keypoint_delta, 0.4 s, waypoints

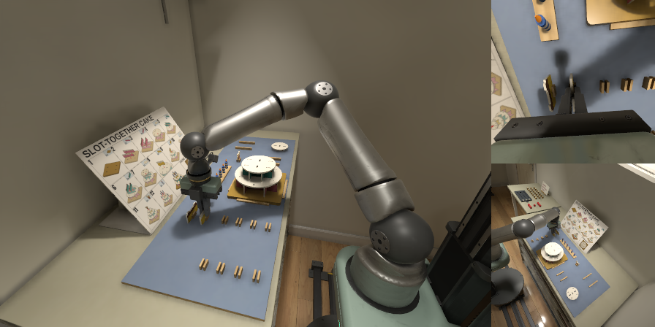R -142 479 537, -1 100 0, 97 1 -26, 5. Base. Camera 518, -2 50 86, 100 3 0

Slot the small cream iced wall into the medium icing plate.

R500493500505501499495501501
